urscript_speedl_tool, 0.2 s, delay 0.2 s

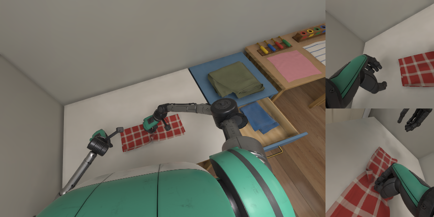R -151 899 375, -2 100 -1, -95 -2 -31, 0, tips 17 33 124, 21 48 125, 4 45 124, -12 46 122, -28 49 109. L -356 760 269, 0 100 -1, 64 0 -77, 42, tips 15 -18 124, 21 -76 125, 4 -75 125, -13 -76 121, -28 -78 109. Base. Camera 1714, -8 86 51, 100 9 0

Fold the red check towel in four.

speedl(in_tool([0.003, -0.003, -0.069, 0.00, -0.01, 0.05]), a=5) # right
rq_move(255) # right
set_thumb([0.000, 0.000, 0.000]) # right
set_index([0.000, 0.000, 0.000]) # right
set_middle([0.000, 0.000, 0.000]) # right
set_ring([0.000, 0.000, 0.000]) # right
set_little([0.000, 0.000, 0.000]) # right
speedl(in_tool([0.000, 0.000, 0.000, 0.00, 0.00, 0.00]), a=5) # left
rq_move(143) # left
set_thumb([0.000, 0.000, 0.000]) # left
set_index([0.000, 0.000, 0.000]) # left
set_middle([0.000, 0.000, 0.000]) # left
set_ring([0.000, 0.000, 0.000]) # left
set_little([0.000, 0.000, 0.000]) # left
set_base([0.000, 0.000, 0.00])
